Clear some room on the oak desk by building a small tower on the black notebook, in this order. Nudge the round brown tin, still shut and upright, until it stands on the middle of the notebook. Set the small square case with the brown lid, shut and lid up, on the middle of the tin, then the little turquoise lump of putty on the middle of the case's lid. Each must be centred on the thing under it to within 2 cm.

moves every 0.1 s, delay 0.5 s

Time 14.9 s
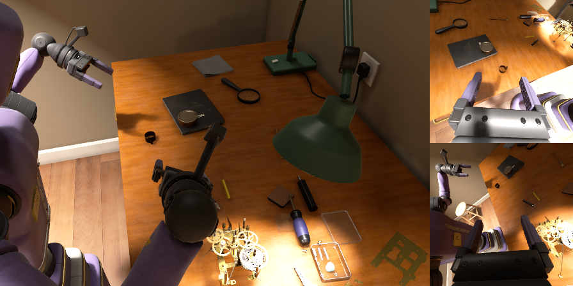C542 R487607355483549585592539496068e460617286 L425630466585549484482498402068e352635438

R499499499 L499499499
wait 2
Re503503502 Le502502503
Re504505503 L499498499e502504504
Re505505504 Le503505505
R499498499e505505504 Le503506505
Re506507505 Le504507505
Re506508506 Le504508506
Re507508506 Le505509507
Re507509506 Le506510507
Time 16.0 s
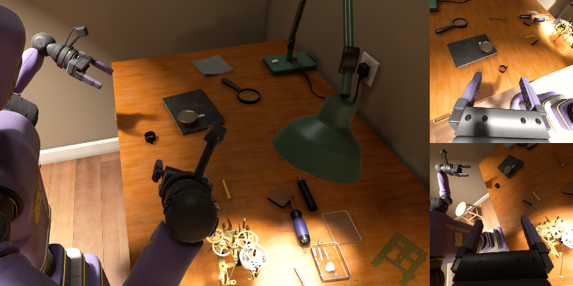C542 R487607355483549585592538496068e461619287 L425630467585549484482498402068e353636439

Re507508507 Le506509507
R498498499e507507506 Le505508507
Re508508507 Le507510508
Re508509508 Le508511509
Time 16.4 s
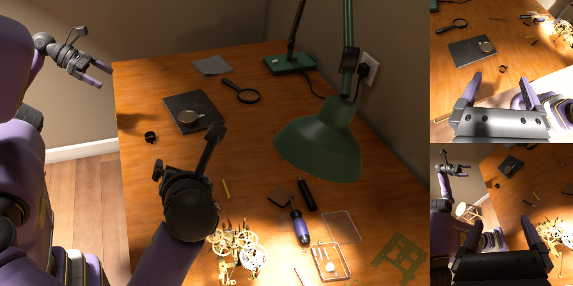C542 R487607355483549585592538496068e463622288 L425630467585549484482498402068e354640441

R499499499e508509509 Le509510509
Re507508509 Le509510509
Re507508509 Le510510509
Re507508510 Le511510509
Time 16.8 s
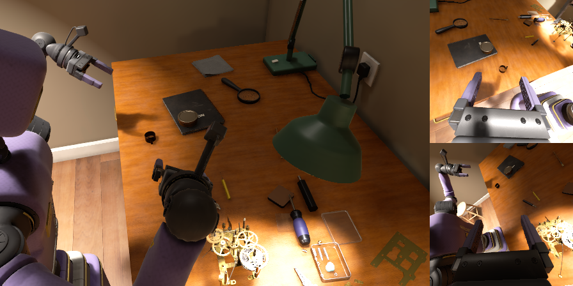C542 R487606355483549585592538496068e466625291 L425630467585549484482498402068e357644444

R499500499e506507509 Le511509509
Re505506509 Le512509509
Re505506510 Le514509510
Re505506510 Le514510510
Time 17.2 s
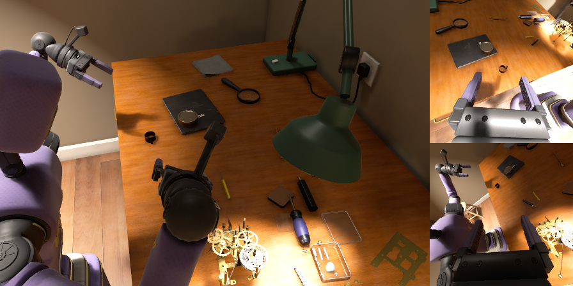C542 R487606355483549585592538496068e469629294 L425630467585549484482498402068e361649447

Re503505509 Le513508508
Re502505509 Le512507508
Re502504508 L500500498e512507507
R499500499e502503507 Le511505506
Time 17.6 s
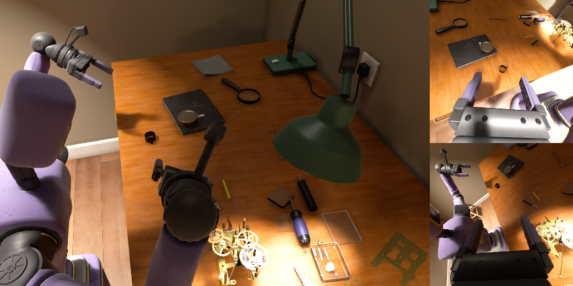C542 R487606355483549585592538496068e472631298 L425630467585549484482498402068e366654451

Re501503505 L499500499e509504504
Re501503505 Le508503504
R499501499e501502504 Le506502503
Re500502502
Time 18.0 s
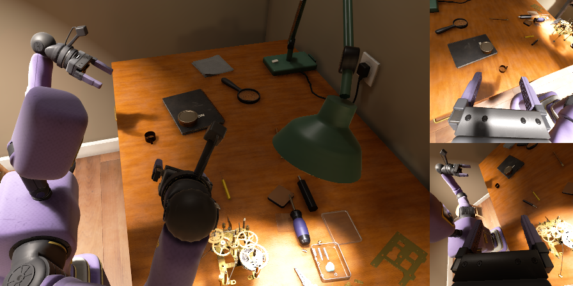C542 R487606355483549585592539496068e473633302 L425630467585549484482498402068e372657454

hold
hold
hold
hold
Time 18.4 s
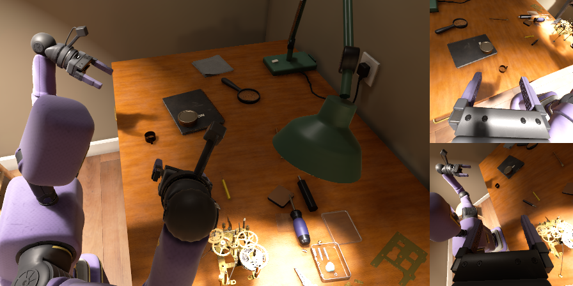C542 R487606355483549585592538496068e473633303 L425630467586549484482498402068e375658456

L500499499
L502499501502499499500
L505499503503498498500
L508498505505498497500
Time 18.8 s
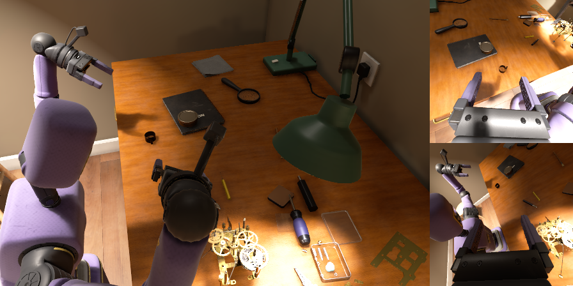C542 R487607355483549585592538496068e473633303 L425630467586549484482498402068e375658456

L512498508507497496500
L515497510509496495500
L517496512512495493500e502504502
Re501501502 L519496515515494492500e504505502
L521495516518494492500e504504501
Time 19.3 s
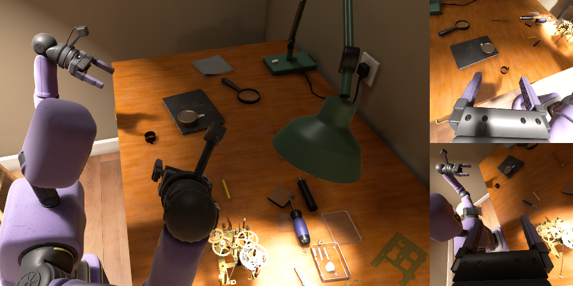C542 R487607355483549585592538496068e473633303 L427630468587548487484501401068e375659456

L522492516522494492500e503504501
Re502501503 L524491516525494491500e505506502
L525488514529494490500e505507501
L525485509533495490500e505506501
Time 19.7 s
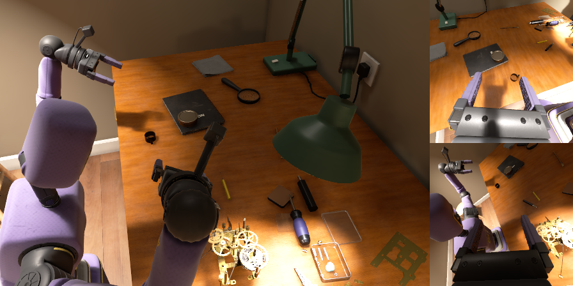C542 R487607355483549585592538496068e473633304 L434629473591541500491518402068e376660456

L526484504537496491500e508506502
L527482498540496491500e508507502
L526483492542496492500e508507502
L524486488543497494500e509507502
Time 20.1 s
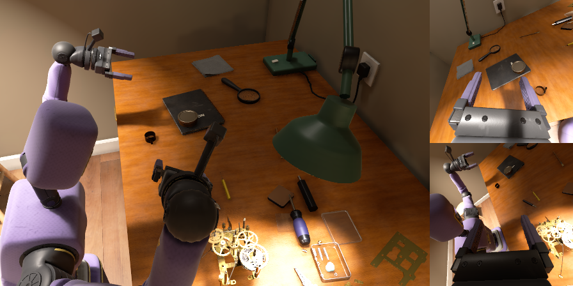C542 R487606355483549585592538496068e473633304 L445626481595526520504551414068e378663457

L525491486542496496500e509505502
L525497486541495499500e512503503
L526503487540494503500e511502503
L527508487540492505500e511500503
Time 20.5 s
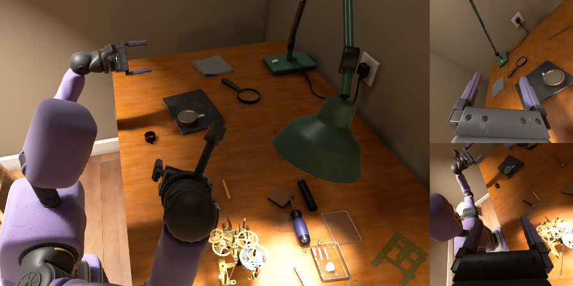C542 R487607355483549585592538496068e473634304 L457619482594497533518588456068e381666458

L526511484541493506500e512500503
L526515480542494507500e512499503
L526518476544495507500e511498502
L525521471546497507500
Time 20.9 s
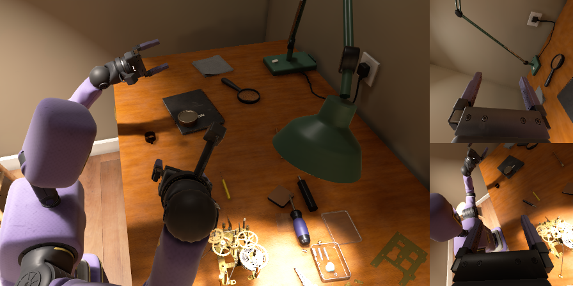C542 R487607355483549585592538496068e473634304 L469616477592474530521596518068e386668459

L522523465548499506500
L519523460549502503500
L513519453549508499500
L506514447547514496500
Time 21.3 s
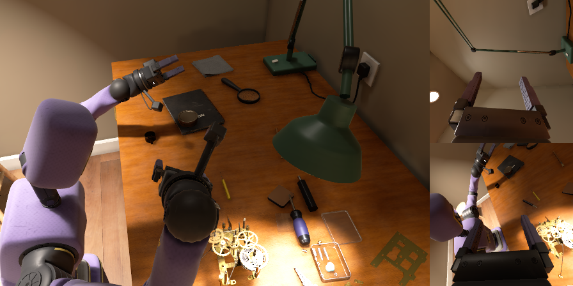C542 R487607355483549585592538496068e473633304 L481622470592466520509567574068e390668460

L499510445544518494500e513496502
L495511446541520494500e517500501
L493516451539520497500
L492523458539519499500
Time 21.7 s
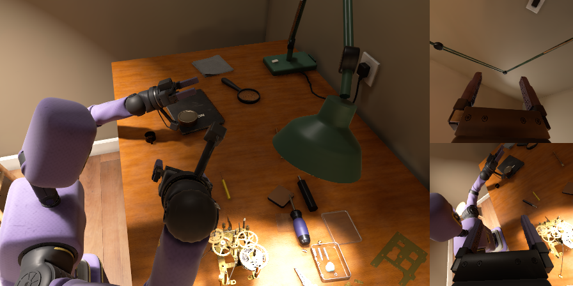C542 R487607355483549585592538496068e473634304 L492632453594466493507499600068e395667460

L491529467539517501500
L492533477539515503500e517491500
L493535488540512505500e516488500
L494535499539509507500e516488499
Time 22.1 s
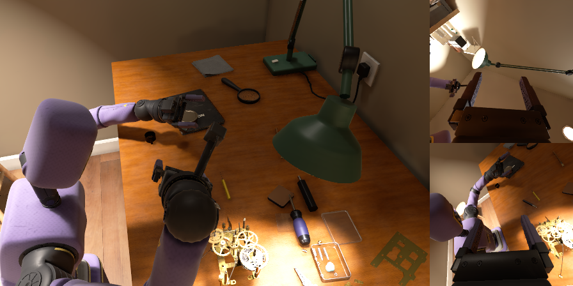C542 R487607355483549585592538496068e473634304 L492638429583477448528438573068e401666461

L494534509538506508500e513488499
L494530518537504509500e512486499
R499500499 L494524527536501509500e513486498
L494517532534499509500e511486498
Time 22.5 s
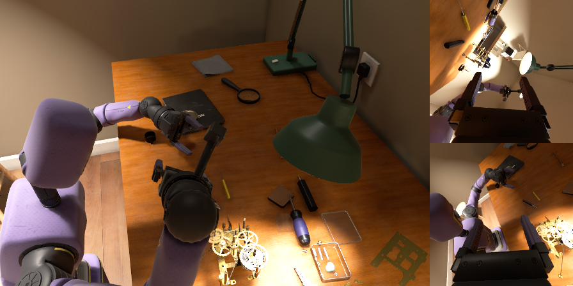C542 R487607355483549585592538496068e473634304 L489651417567518428542411516068e406662461

L493511535532497509500e510485498
L491505538530494509500e507486498
Re501500502 L490499538527493509500e506486497
L489495536524492508500e504486497
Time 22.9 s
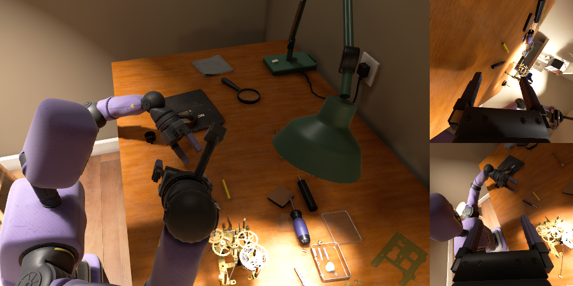C542 R487607355483549585592538496068e473634304 L487666422556563446552423463068e410656461

L488492533522492507500e504488497
L487489530519492506500e504489497
L488488526517492505500e504490497
L489488522514492505500e502492498
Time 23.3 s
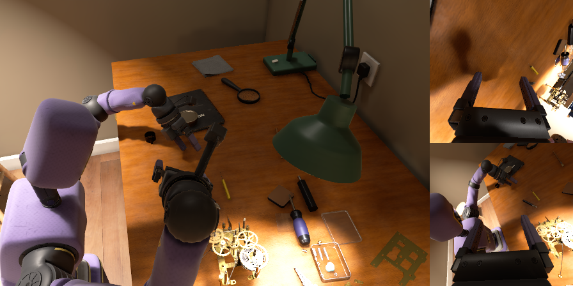C542 R487607355483549585592538496068e473634304 L484670439547587486563456437068e411649460

L490489517511493504500e503493498
L491491513509494503500e502494498
L493493510507496502500
L495495506504497501500
